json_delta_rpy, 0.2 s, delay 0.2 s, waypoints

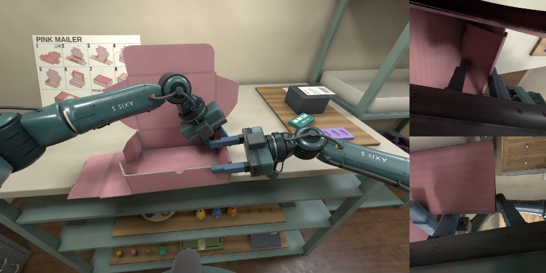R 408 -59 939, 9 97 -21, -99 6 -14, 65. L 477 -85 911, -1 -55 -84, 6 -84 55, 35. Base. Camera 114 -7 1238, 78 -7 -62, -8 -100 0

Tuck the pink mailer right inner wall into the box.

{"right": {"position": {"x": 2.0, "y": -0.2, "z": 0.0}, "rotation": {"roll": 0.1, "pitch": 0.3, "yaw": 0.1}}, "left": {"position": {"x": -0.2, "y": -2.0, "z": -2.0}, "rotation": {"roll": -1.2, "pitch": 0.1, "yaw": 0.5}, "grip": 0.27}, "base": {"forward": 0.0, "left": 0.5, "turn_left": 0.0}}
